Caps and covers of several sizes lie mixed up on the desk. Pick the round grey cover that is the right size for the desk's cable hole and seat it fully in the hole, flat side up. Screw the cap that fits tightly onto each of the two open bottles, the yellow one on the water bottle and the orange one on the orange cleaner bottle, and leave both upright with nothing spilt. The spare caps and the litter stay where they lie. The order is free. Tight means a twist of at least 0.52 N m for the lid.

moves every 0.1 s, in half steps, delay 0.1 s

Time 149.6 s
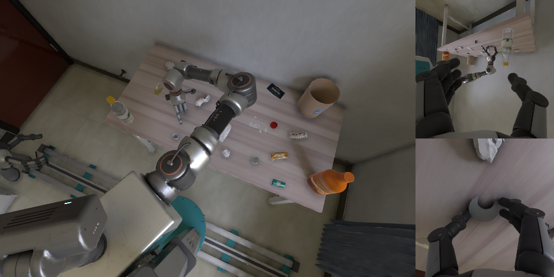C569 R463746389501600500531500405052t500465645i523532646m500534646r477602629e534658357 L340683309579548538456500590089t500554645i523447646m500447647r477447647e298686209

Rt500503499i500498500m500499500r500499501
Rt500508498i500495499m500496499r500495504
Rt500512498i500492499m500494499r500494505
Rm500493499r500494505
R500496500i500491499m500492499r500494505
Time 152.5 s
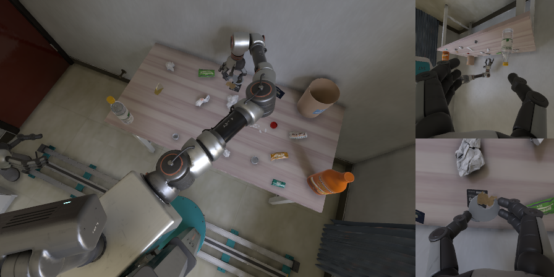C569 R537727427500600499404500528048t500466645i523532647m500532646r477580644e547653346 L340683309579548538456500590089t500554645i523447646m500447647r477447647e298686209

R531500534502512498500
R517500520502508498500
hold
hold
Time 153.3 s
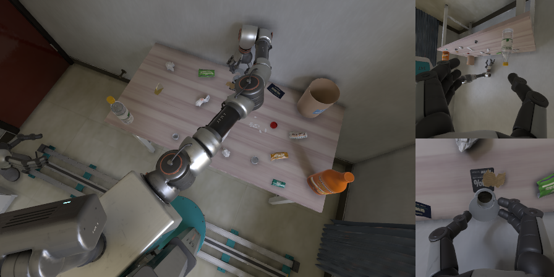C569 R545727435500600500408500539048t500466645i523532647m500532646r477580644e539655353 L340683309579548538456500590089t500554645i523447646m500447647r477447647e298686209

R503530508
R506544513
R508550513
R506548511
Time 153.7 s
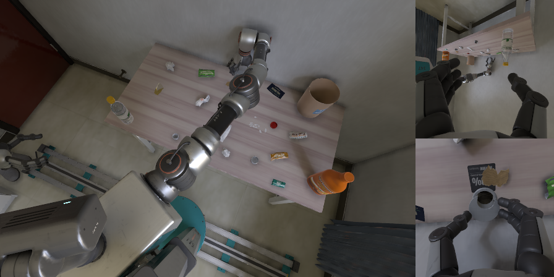C569 R546735437500600500408500539048t500466645i523532647m500532646r477580644e536658356 L340683309579548538456500590089t500554645i523447646m500447647r477447647e298686209

R503540506
R502532502
R502522500
R500514500
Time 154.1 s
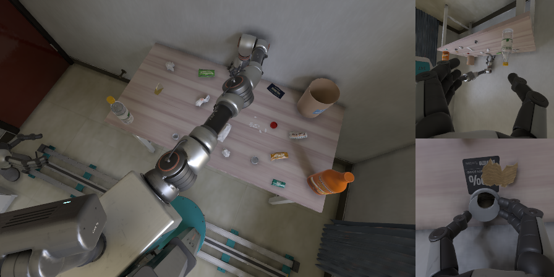C569 R547743438500600500408500539048t500466645i523532647m500532646r477580644e531664359 L340683309579548538456500590089t500554645i523447646m500447647r477447647e298686209

R500508500
hold
hold
R500498500
R500494500
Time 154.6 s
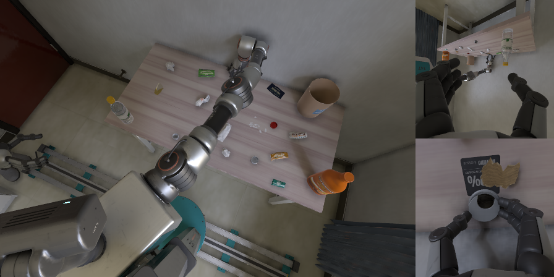C569 R547745438500600500408500539048t500466645i523532647m500532646r477580644e530665359 L340683309579548538456500590089t500554645i523447646m500447647r477447647e298686209

R498496500
R498498498
R498502498
R500506500
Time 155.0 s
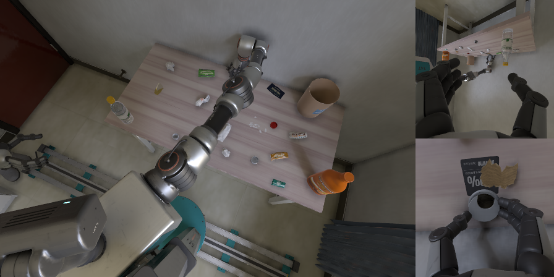C569 R547744438500600500408500539048t500466645i523532647m500532646r477580644e531664359 L340683309579548538456500590089t500554645i523447646m500447647r477447647e298686209

R498506500
hold
hold
hold
Rt500505499i500495499m500496499r500499500
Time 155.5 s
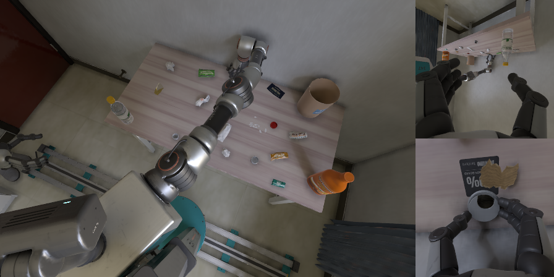C569 R547745438500600500408500539048t500466645i523532647m500532646r477580644e530665359 L340683309579548538456500590089t500554645i523447646m500447647r477447647e298686209

Rt500501500i500499500m500499500r500501500
Rt500499500i500501500m500501500r500501500
Rt500499500i500502500m500502500
Rt500498500i500502500m500502500r500499500
Rt500497500i500503500m500503500
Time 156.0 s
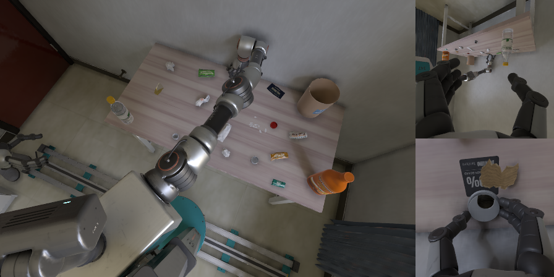C569 R547745438500600500408500539052t500465645i523533647m500534646r477581644e530665359 L340683309579548538456500590089t500554645i523447646m500447647r477447647e298686209

Rt500495500i500505500m500505500r500509495
Rm500504500r500514492
Rr500517489
Rr500513490
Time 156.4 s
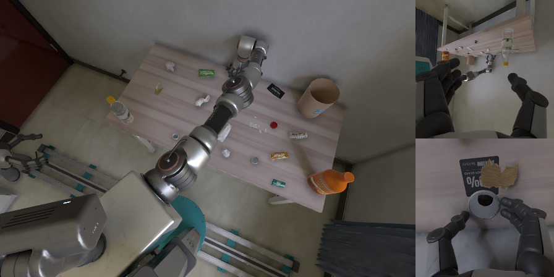C569 R547745438500600500408500539059t500461645i523537647m500538646r477588641e530665359 L340683309579548538456500590089t500554645i523447646m500447647r477447647e298686209

R500496500
R500486500r500505495
R500484500
Rr500503498
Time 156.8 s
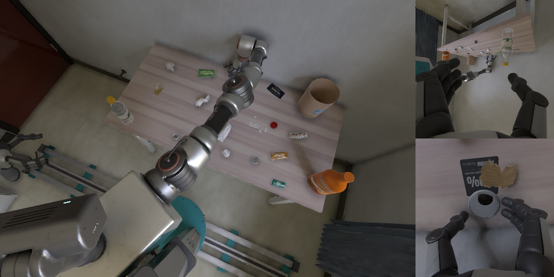C569 R547743438500600500408500539061t500460645i523538647m500539646r477600631e531664359 L340683309579548538456500590089t500554645i523447646m500447647r477447647e298686209

hold
hold
hold
R499498496t500503500i500497500m500497500
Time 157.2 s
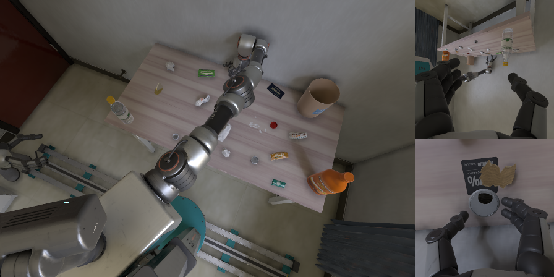C569 R547742438500600500408500539061t500460645i523538647m500539646r477603629e531663358 L340683309579548538456500590089t500554645i523447646m500447647r477447647e298686209

R497498492t500508500i500492500m500492500
Rt500512500i500488500m500488500
R500500498t500512500i500488500m500488500
Rt500512500i500489500m500489500
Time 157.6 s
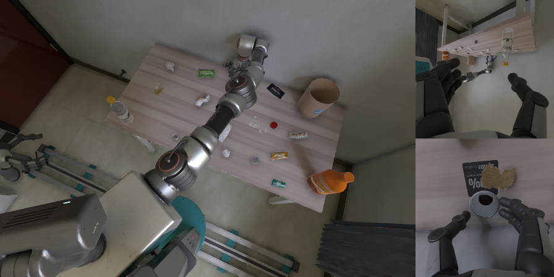C569 R546742437501600500408500539049t500466645i523532647m500532646r477603629e533662357 L340683309579548538456500590089t500554645i523447646m500447647r477447647e298686209

Rt500504499i500497499m500498499r500499501
R500502498t500502500i500498500m500499500r500499500
R500504500t500501500i500499500m500499500
R500508500t500505499i500496499m500496500r500499501
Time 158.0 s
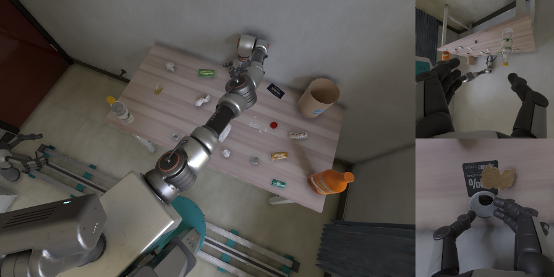C569 R546742437500600500408500539033t500474645i523524646m500525646r477602630e533662357 L340683309579548538456500590089t500554645i523447646m500447647r477447647e298686209

R500514500t500502500i500498500m500499500r500503498
R500514500i500499500
R500508500t500504499i500497499m500497499r500501499
R500504500t500501500i500500501m500500501r500502498
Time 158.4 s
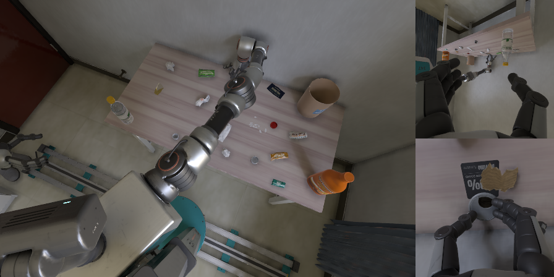C569 R546745437500600500408500539028t500476645i523521646m500523646r477600631e532663358 L340683309579548538456500590089t500554645i523447646m500447647r477447647e298686209

Rt500504499i500497500m500497500r500501499
Rt500507498i500495499m500495499r500498501
Rt500499501i500502501m500500501r500504496
R502502500t500495501i500506501m500504501r500504496
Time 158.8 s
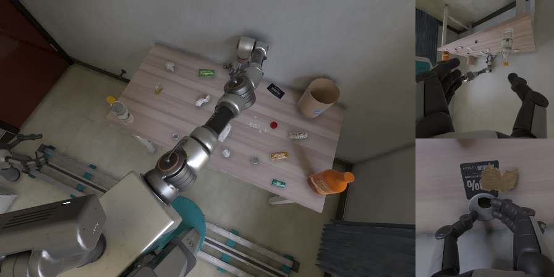C569 R546745437500600500408500539022t500480644i523518646m500520646r477598633e532664358 L340683309579548538456500590089t500554645i523447646m500447647r477447647e298686209

R502490500t500487501i500513501m500512501r500507494
R500476500t500482501i500520501m500519501r500504496
R497456492t500481500i500519500m500519500r500504496
R491438479t500484500i500514500m500514500r500502498
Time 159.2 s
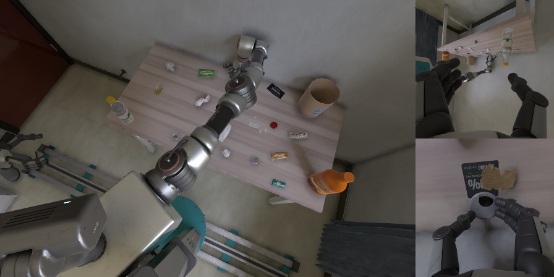C569 R546743437500600500408500539041t500471645i523529647m500529647r477601631e533662357 L340683309579548538456500590089t500554645i523447646m500447647r477447647e298686209

R484428458t500490500
R476426439
R468430426
R462436416
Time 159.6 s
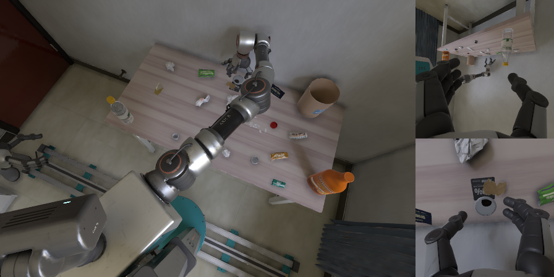C569 R543728428501600501408501539068t500456645i523542647m500543647r477603629e546652346 L340683309579548538456500590089t500554645i523447646m500447647r477447647e298686209

R465446418
R470454427e537484445
R479468448
R486480468
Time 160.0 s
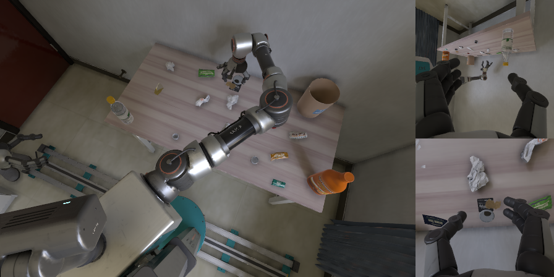C569 R535715411501600502408501539069t500456645i523543647m500543647r477603629e558646331 L340683309579548538456500590089t500554645i523447646m500447647r477447647e298686209

R492492485
hold
hold
hold
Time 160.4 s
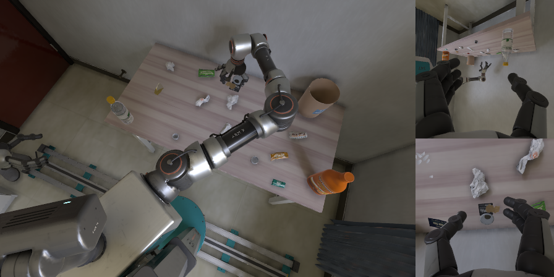C569 R533713407501600501408500539069t500456645i523543647m500543647r477603629e559645328 L340683309579548538456500590089t500554645i523447646m500447647r477447647e298686209

hold
hold
R500502498
hold
hold
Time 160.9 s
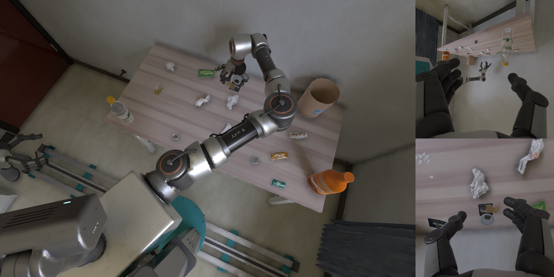C569 R533713407501600500408500539069t500456645i523543647m500543647r477603629e559645328 L340683309579548538456500590089t500554645i523447646m500447647r477447647e298686209

hold
hold
hold
hold
